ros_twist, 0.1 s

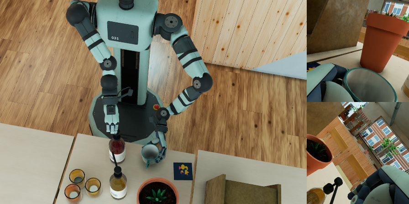R 620 74 350, 33 8 -94, 90 26 34, 0, tips 18 37 68, 15 41 105, 5 37 63, -8 34 56. L 553 227 64, 73 -54 -42, -60 -80 0, 80, tips 13 10 103, 17 -86 105, 3 -78 105, -10 -78 102. Camera 1346 271 1715, -55 -4 -83, -17 98 6

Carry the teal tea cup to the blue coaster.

right_twist: {linear: {x: 0.000, y: 0.000, z: 0.000}, angular: {x: 0.00, y: 0.00, z: 0.00}}
right_gripper: {position: 0.000}
right_thumb: {thumb_x: 0.000, thumb_y: 0.000, thumb_z: 0.000}
right_index: {index_x: 0.000, index_y: 0.000, index_z: 0.000}
right_middle: {middle_x: 0.000, middle_y: 0.000, middle_z: 0.000}
right_ring: {ring_x: 0.000, ring_y: 0.000, ring_z: 0.000}
left_twist: {linear: {x: 0.000, y: 0.000, z: 0.000}, angular: {x: 0.00, y: 0.00, z: 0.00}}
left_gripper: {position: 0.062}
left_thumb: {thumb_x: 0.000, thumb_y: -0.034, thumb_z: -0.003}
left_index: {index_x: 0.000, index_y: 0.021, index_z: 0.002}
left_middle: {middle_x: 0.000, middle_y: 0.015, middle_z: -0.001}
left_ring: {ring_x: 0.000, ring_y: 0.000, ring_z: 0.000}
